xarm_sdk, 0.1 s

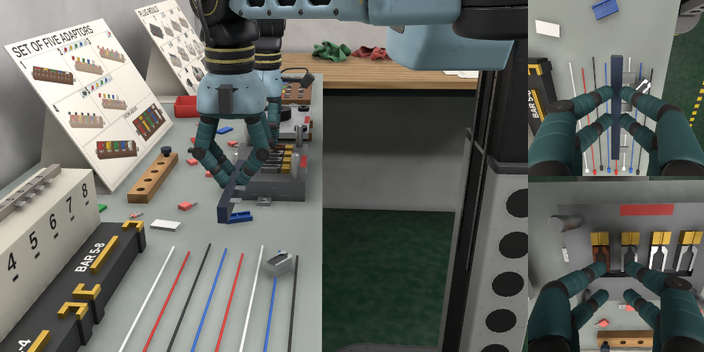R 351 14 73, 3 0 -100, 1 100 0, 20, tips 19 -18 131, 19 18 131, -19 17 130, -19 -17 130. L 355 348 135, 0 0 -100, -100 1 0, 5, tips 18 11 130, 19 -10 130, -19 -10 130, -19 11 130. Base. Camera 250 968 392, 10 -92 -39, -99 -10 -2
right.set_servo_cartesian([351.3, 13.7, 72.7, 179.9, 1.4, 179.6])
right.set_gripper_position(149)
right.move_thumb(18.9, -17.9, 130.5)
right.move_index(18.6, 17.9, 131.3)
right.move_middle(-18.6, 16.6, 130.5)
right.move_ring(-18.6, -16.8, 130.4)
left.set_servo_cartesian([355.3, 348.5, 135.3, -179.9, -0.1, -90.4])
left.set_gripper_position(38)
left.move_thumb(18.0, 10.9, 130.3)
left.move_index(18.6, -10.4, 130.1)
left.move_middle(-18.6, -10.5, 130.1)
left.move_ring(-18.6, 10.6, 130.2)
base.move(0.0, 0.0, 0.0)

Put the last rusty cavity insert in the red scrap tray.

right.set_servo_cartesian([350.3, -6.0, 72.2, 180.0, 0.3, 179.7])
right.set_gripper_position(148)
right.move_thumb(18.9, -17.9, 130.6)
right.move_index(18.6, 18.0, 131.8)
right.move_middle(-18.6, 17.4, 130.3)
right.move_ring(-18.6, -17.4, 130.2)
left.set_servo_cartesian([355.0, 348.4, 136.4, -179.9, 0.0, -90.4])
left.set_gripper_position(0)
left.move_thumb(17.8, -12.2, 118.2)
left.move_index(19.6, 26.6, 102.1)
left.move_middle(-17.6, 27.6, 100.1)
left.move_ring(-17.6, -27.3, 100.2)
